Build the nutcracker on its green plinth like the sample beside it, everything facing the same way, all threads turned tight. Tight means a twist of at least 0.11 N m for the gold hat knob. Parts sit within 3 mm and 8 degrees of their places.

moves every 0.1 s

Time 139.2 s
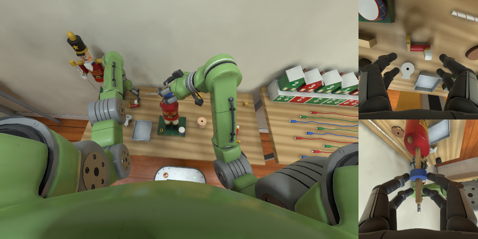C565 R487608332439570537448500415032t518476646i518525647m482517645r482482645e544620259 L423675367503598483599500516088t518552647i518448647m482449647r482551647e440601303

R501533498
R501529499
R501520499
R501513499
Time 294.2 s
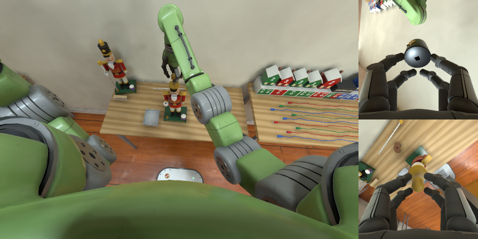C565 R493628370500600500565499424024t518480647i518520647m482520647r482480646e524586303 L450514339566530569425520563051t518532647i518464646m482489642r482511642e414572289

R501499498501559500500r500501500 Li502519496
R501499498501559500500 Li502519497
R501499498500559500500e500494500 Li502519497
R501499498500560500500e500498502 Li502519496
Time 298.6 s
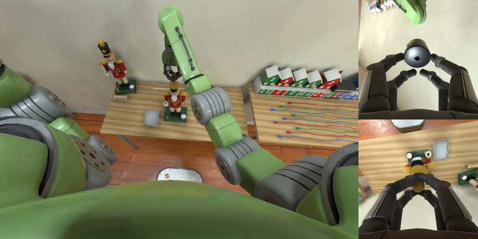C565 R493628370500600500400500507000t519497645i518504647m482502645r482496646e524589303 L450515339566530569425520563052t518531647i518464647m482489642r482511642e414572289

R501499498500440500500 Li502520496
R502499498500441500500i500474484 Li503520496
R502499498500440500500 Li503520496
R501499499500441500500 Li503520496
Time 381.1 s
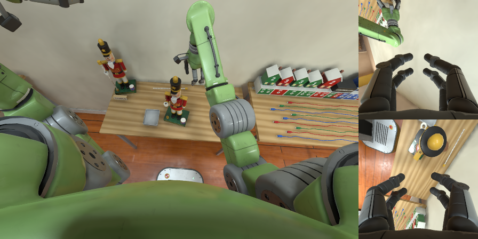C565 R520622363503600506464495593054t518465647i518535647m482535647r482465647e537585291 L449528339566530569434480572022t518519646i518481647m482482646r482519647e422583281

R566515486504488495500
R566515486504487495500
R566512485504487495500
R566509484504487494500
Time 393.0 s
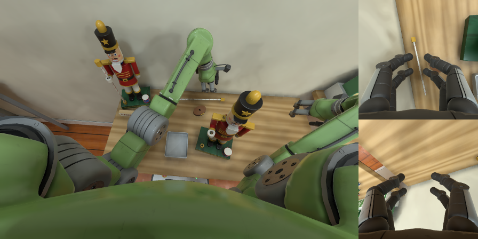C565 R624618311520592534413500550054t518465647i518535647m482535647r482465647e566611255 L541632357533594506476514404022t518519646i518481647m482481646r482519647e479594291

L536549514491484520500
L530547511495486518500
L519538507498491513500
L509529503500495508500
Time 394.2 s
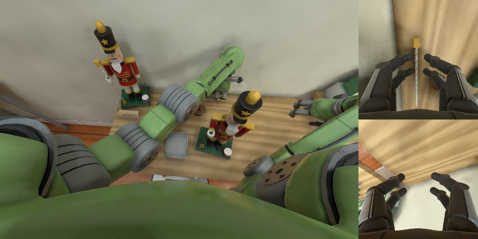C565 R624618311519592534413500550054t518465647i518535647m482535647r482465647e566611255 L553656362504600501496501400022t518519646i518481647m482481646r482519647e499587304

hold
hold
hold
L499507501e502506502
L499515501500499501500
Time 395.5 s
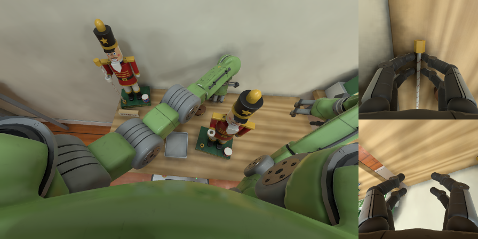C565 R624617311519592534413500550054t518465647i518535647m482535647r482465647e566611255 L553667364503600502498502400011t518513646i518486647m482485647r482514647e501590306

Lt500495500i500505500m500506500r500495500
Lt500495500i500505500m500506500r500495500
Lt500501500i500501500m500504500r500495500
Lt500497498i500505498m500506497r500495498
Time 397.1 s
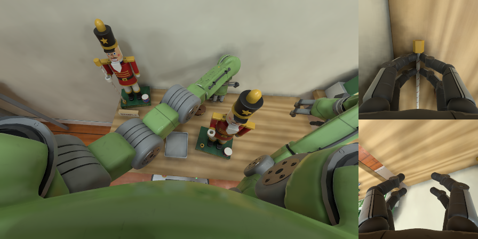C565 R624617311519592534413500550054t518465647i518535647m482535647r482465647e566611255 L553667364503600502498502400002t518509646i518490646m482491647r482509646e501590306

L498488498
L496476497500498497500
L490466494500496491500
L481461489500493487500
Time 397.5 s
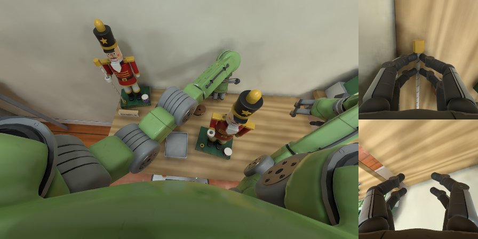C565 R624617311519592534413500550054t518465647i518535647m482535647r482465647e566610255 L552661363506600502500502400002t518509646i518490646m482491647r482509646e496591302

L475454488501491482500
L472448488502489478500
L472443492503488475500
L475441497503488473500
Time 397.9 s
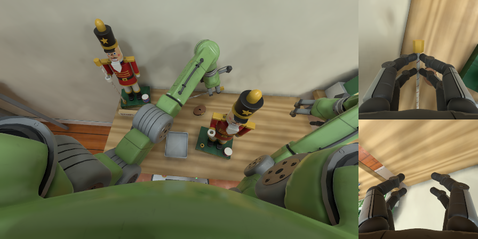C565 R624617311519592534413500550054t518465647i518535647m482535647r482465647e566610255 L542638359537593510516504401002t518509646i518490646m482491647r482509646e478595290

L475442502505487472500
L473445504506487473500
L470446504508487473500
L470447504510487473500
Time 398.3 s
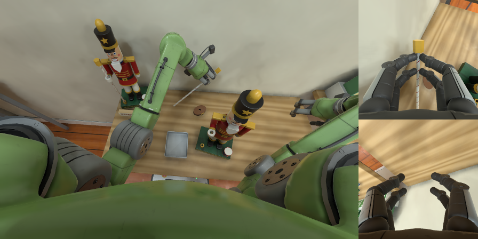C565 R624617311519592534413500550054t518465647i518535647m482535647r482465647e566611255 L533614361566570527536503407002t518509646i518490646m482491647r482509646e463599278

L472446504511487473500
L475444503512487474500
L479442502513487476500
L482442502514487477500
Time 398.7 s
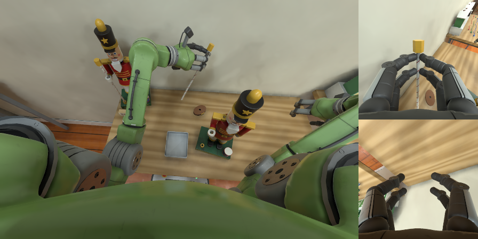C565 R625617311519592534413500550054t518465647i518535647m482535647r482465647e567611256 L523590363578537550553502415002t518509646i518490646m482491647r482509646e456606267

L484444502514488479500
L486448501513489482500
L488456501511491486500
L491468500508494490500
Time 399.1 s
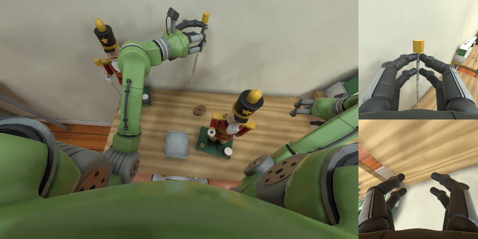C565 R624617312519592534413500550054t518465647i518535647m482535647r482465647e566611256 L517568364575507566566501425002t518509646i518490646m482491647r482509646e455609263

L494480500505497494500
hold
hold
hold
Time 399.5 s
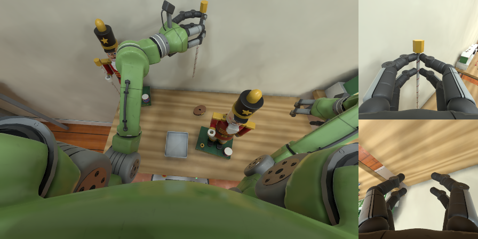C565 R624617312519592534413500550054t518465647i518535647m482535647r482465647e566611256 L516563364573501568568501427002t518509646i518490646m482491647r482509646e455610262

hold
hold
hold
L500500498
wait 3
B497500500
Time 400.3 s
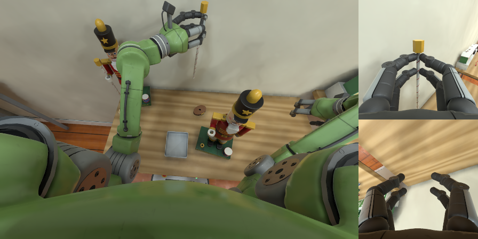C565 R624617312519592534413500550054t518465647i518535647m482535647r482465647e566611256 L516563364573501568568501427002t518509646i518490646m482491647r482509646e455610262

B488500500
B477500500
B466500500
B456500500
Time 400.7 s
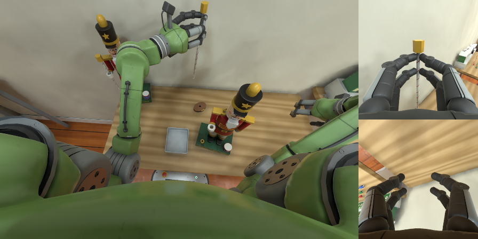C565 R624618310519592533413500550054t518465647i518535647m482535647r482465647e566610253 L516564363574501568568501426002t518509646i518490646m482491647r482509646e455610260

B447500500
B441500499
L499500500 B435499499
B432499500
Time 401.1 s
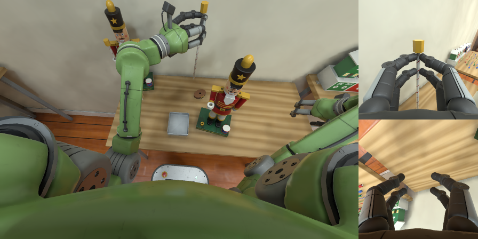C565 R625617311519592534413500550054t518465647i518535647m482535647r482465647e566611255 L516563364574501568568501426002t518509646i518490646m482491647r482509646e455610262

B430499500
B431500500
B433500499
B437500500
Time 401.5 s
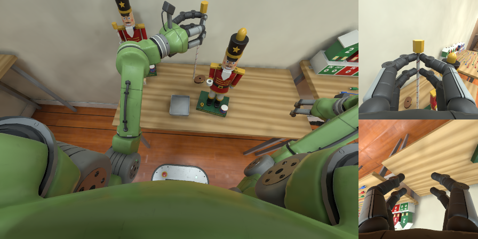C565 R624617312519592534413500550054t518465647i518535647m482535647r482465647e566611256 L516563364573501568568501427002t518509646i518490646m482491647r482509646e455610263

B443500500
B450500500
B458500499
B468500500
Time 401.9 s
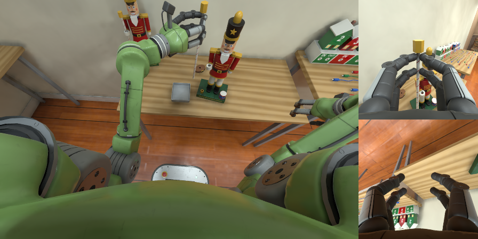C565 R625617312519592534413500550054t518465647i518535647m482535647r482465647e567611257 L516563364573501568568501427002t518509646i518490646m482491647r482509646e455610263

B479500500
B490500500
hold
hold
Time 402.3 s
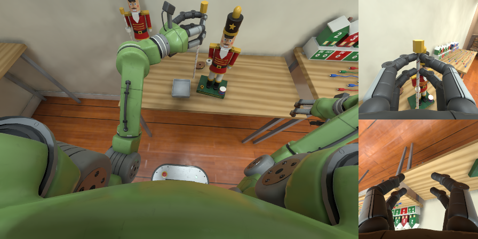C565 R625617312519592534413500550054t518465647i518535647m482535647r482465647e567611257 L516563364573501568568501427002t518509646i518490646m482491647r482509646e455610263

hold
hold
hold
hold
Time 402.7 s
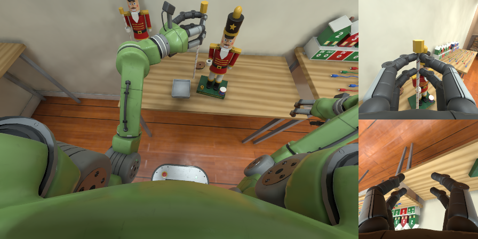C565 R624617311519592534413500550054t518465647i518535647m482535647r482465647e566611256 L516563364573501568568501427002t518509646i518490646m482491647r482509646e455610262

hold
hold
hold
hold
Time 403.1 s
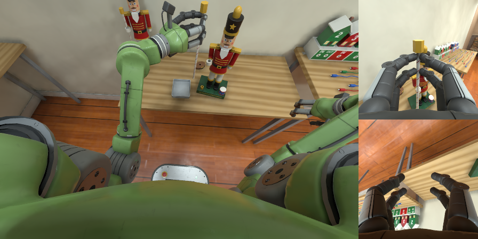C565 R624617312519592534413500550054t518465647i518535647m482535647r482465647e566611256 L516563364573501568568501427002t518509646i518490646m482491647r482509646e455610262

L505492503e504498509
L513483509e509497522
L521474516501499500500
L527468521
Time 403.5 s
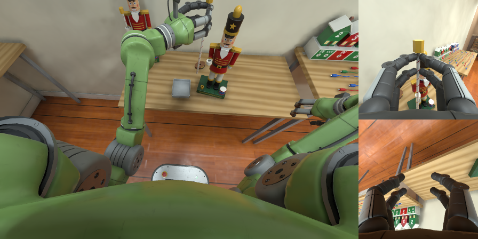C565 R625617312519592534413500550054t518465647i518535647m482535647r482465647e567610256 L521557368573500568568501427002t518509646i518490646m482491647r482509646e458607270

L530466523501499500500
L529470522502499500500
L521486515
L511501508501499500500
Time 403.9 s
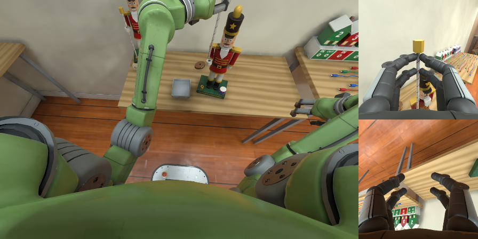C565 R624617311519592534413500550054t518465647i518535647m482535647r482465647e566610255 L532546377573499569569503427002t518509646i518490646m482491647r482509646e465599282

L503506503
L500502500
hold
hold
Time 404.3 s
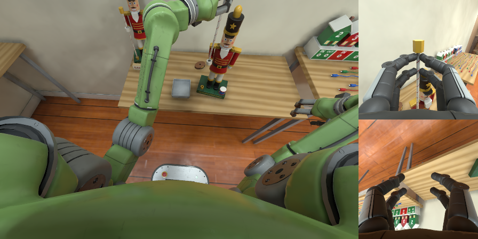C565 R624617311519592534413500550054t518465647i518535647m482535647r482465647e566610255 L534548378572499569569503428002t518509646i518490646m482491647r482509646e465599282

L499502498
L499505498e500505499
Re500499500 L499506498e501508501
L499505499
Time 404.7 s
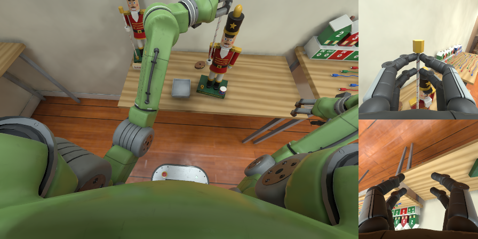C565 R624616311519592534413500550054t518465647i518535647m482535647r482465647e566609255 L534549378572499569569503428002t518509646i518490646m482491647r482509646e465601282

L499504499
L498506499
L498512499
L498519499
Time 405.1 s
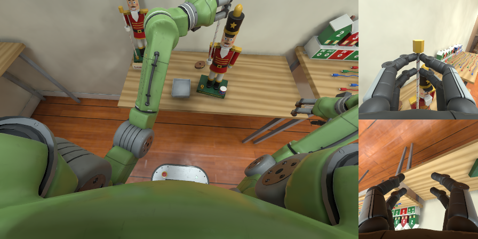C565 R624616311519592534413500550054t518465647i518535647m482535647r482465647e566609255 L534552378572499569569503428002t518509646i518490646m482491647r482509646e465602281

L499526499
L499531499
L499533499
L498532499
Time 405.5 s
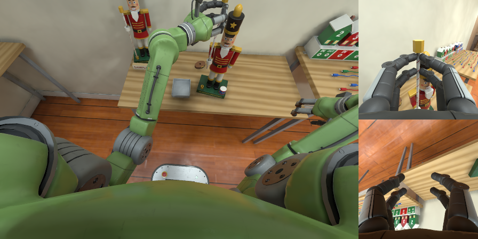C565 R624616311519592534413500550054t518465647i518535647m482535647r482465647e566609255 L534563378572499569569503428002t518509646i518490646m482491647r482509646e463609276

L498532499
L498533500
L498533500
L499532499
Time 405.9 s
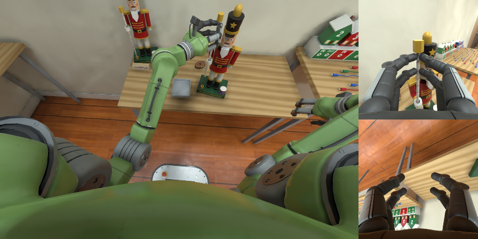C565 R624616311519592534413500550054t518465647i518535647m482535647r482465647e566609255 L533579378572499569569503428002t518509646i518490646m482491647r482509646e461615272

L499533499
L499532499
L498528499i500517492m500516493
L498522499
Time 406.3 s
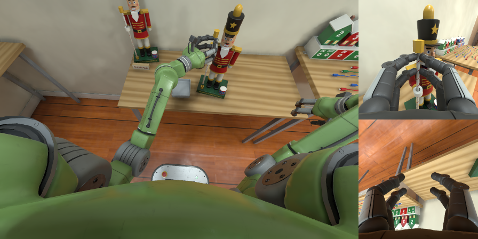C565 R624616311519592534413500550054t518465647i518535647m482535647r482465647e566609255 L533592378572499569569503428002t518509646i518491646m482491647r482509646e459620269

L499513499
hold
hold
L499499499499499500500
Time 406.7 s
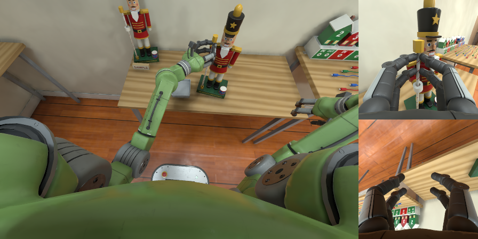C565 R624616311519592534413500550054t518465647i518535647m482535647r482465647e566609255 L533596378572499569569503428002t518509646i518491646m482491647r482509646e459621268

hold
L499499499500500500500
hold
hold
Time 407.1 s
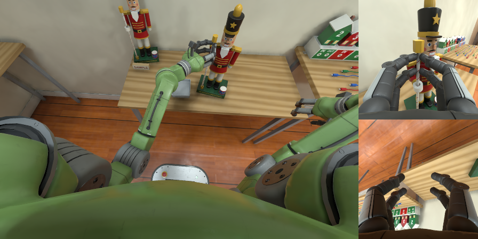C565 R624616311519592534413500550054t518465647i518535647m482535647r482465647e566609255 L533596378572500570570503428002t518509646i518491646m482491647r482509646e459621268

L499500500
L499501500500501499500
L499502500
L499502499
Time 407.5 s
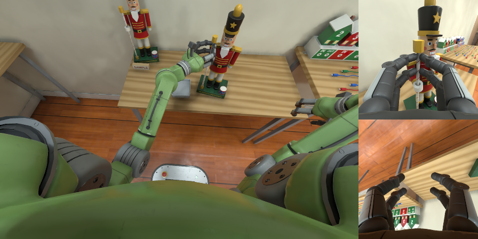C565 R624616311519592534413500550054t518465647i518535647m482535647r482465647e566609255 L533597379572499569569502428002t518509646i518491646m482491647r482509646e459621268

L499502499
L499502499
L499501499
hold
hold
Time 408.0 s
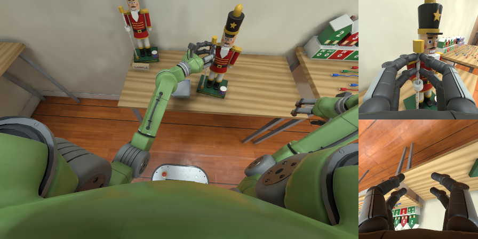C565 R624616311519592534413500550054t518465647i518535647m482535647r482465647e566609255 L533598378572499569569502428002t518509646i518491646m482491647r482509646e459622268

L499502499e499495498
L499505499
L499506499
L499506499
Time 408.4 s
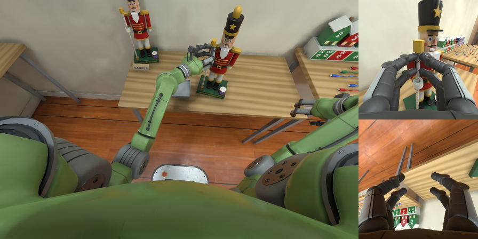C565 R624617311519592534413500550054t518465647i518535647m482535647r482465647e566610255 L533601378572499569569502428002t518509646i518491646m482491647r482509646e459622267

L499503500
L499503500
hold
hold
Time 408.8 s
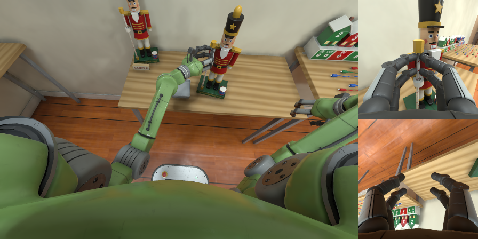C565 R624617311519592534413500550054t518465647i518535647m482535647r482465647e566610255 L533602379572499569569502428002t518509646i518491646m482491647r482509646e459623267

hold
Lt500495498i500508497m500508497r500492497
Lt500499500i500501500m500501500r500499500
Lt500501500i500499500m500499500r500501500
Lt500502500i500499500m500499500r500501500
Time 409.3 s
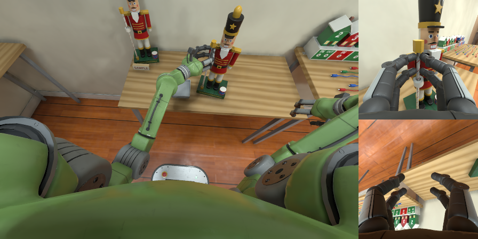C565 R624617311519592534413500550054t518465647i518535647m482535647r482465647e566610255 L533602379572499569569502428005t518510647i518489647m482489647r482511647e459623267

Lt500502499i500498499m500498499r500502499
Lt500503499i500498499m500497499r500502499
Lt500506500i500494500m500493500r500507500
Lm500494500r500506500
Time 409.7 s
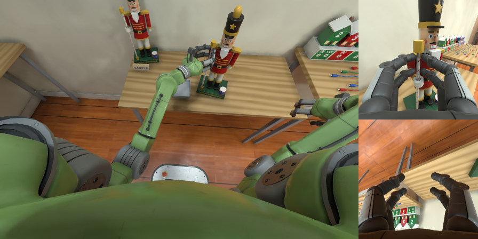C565 R624617311519592534413500550054t518465647i518535647m482535647r482465647e566610255 L533602379572499569569502428012t518514646i518486646m482486647r482514646e459623267

hold
Lt500502500i500498500
hold
hold
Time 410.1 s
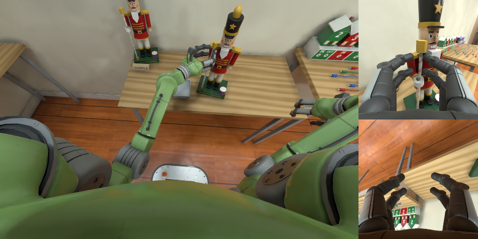C565 R624617311519592534413500550054t518465647i518535647m482535647r482465647e566610255 L533602379572499569569502428020t518518646i518482647m482482647r482518646e459623267

hold
L491498491t500503500i500497500m500497500r500503500
L482494483t500509500i500491500m500491500r500509500
L474482476t500514500i500486500m500486500r500514500
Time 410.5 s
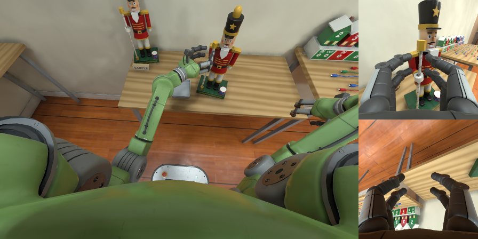C565 R624617311519592534413500550054t518465647i518535647m482535647r482465647e566610255 L528600374572499569569502428031t518524646i518477647m482477647r482523646e457623263

L472466474t500514500i500485500m500486500r500515500
L472454476m500490500
L475447479
L478447482
